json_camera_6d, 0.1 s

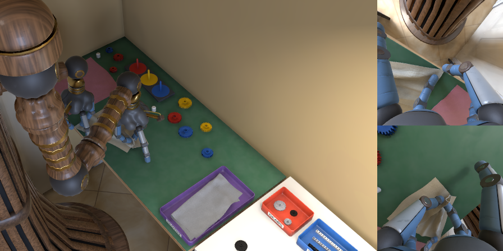R -205 45 1920, -2 66 75, -88 35 -33, 0, tips 0 2 176, 115 0 177, 0 21 176, -116 0 177. L -433 -5 1974, -15 70 70, -85 27 -45, 22, tips 0 21 179, 146 0 157, 0 -21 178, -146 0 158. Base. Camera 2297, 3 -66 -75
{"right": {"position": [-0.205, 0.045, 1.920], "rotation": [0.478, 0.664, -0.574, -0.878, 0.350, -0.327], "gripper": 0.000, "thumb": [0.000, 0.002, 0.176], "index": [0.115, 0.000, 0.177], "middle": [0.000, 0.021, 0.176], "ring": [-0.116, 0.000, 0.177]}, "left": {"position": [-0.433, -0.005, 1.974], "rotation": [0.505, 0.660, -0.557, -0.851, 0.271, -0.450], "gripper": 0.022, "thumb": [0.000, 0.021, 0.179], "index": [0.146, 0.000, 0.157], "middle": [0.000, -0.021, 0.178], "ring": [-0.146, 0.000, 0.158]}, "base": [0.000, 0.000, 0.000]}

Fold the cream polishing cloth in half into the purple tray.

{"right": {"position": [-0.205, 0.045, 1.920], "rotation": [0.478, 0.664, -0.574, -0.878, 0.350, -0.327], "gripper": 0.000, "thumb": [0.000, 0.008, 0.171], "index": [0.116, 0.000, 0.177], "middle": [0.000, 0.008, 0.170], "ring": [-0.116, 0.000, 0.177]}, "left": {"position": [-0.429, -0.013, 1.969], "rotation": [0.505, 0.659, -0.558, -0.852, 0.277, -0.445], "gripper": 0.049, "thumb": [0.000, 0.036, 0.179], "index": [0.146, 0.000, 0.157], "middle": [0.000, -0.037, 0.179], "ring": [-0.146, 0.000, 0.158]}, "base": [0.000, 0.000, 0.000]}
